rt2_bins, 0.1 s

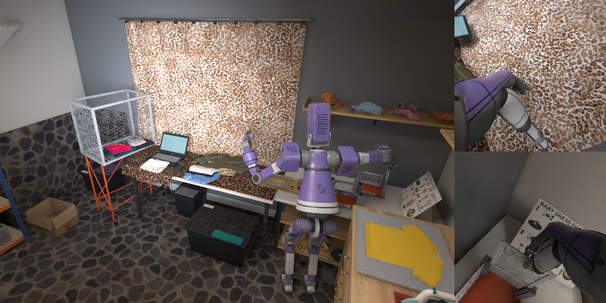R 387 -715 241, 3 -5 -100, -38 -93 3, 0, tips 15 39 125, 24 54 126, 7 53 126, -10 43 56. L 559 411 458, 67 -74 -2, -74 -67 0, 96, tips 15 12 123, 21 -106 124, 4 -106 125, -13 -107 122. Base. Camera -1641 557 1340, 90 4 -43, 4 -100 1

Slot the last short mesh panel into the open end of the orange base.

0 128 128 126 126 130 126 255 128 128 128 128 128 128 128 128 128 128 128 128 128 128 128 128 128 128 0 128 128 128 128 128 128 128 128 128 128 128 128 128 128 128
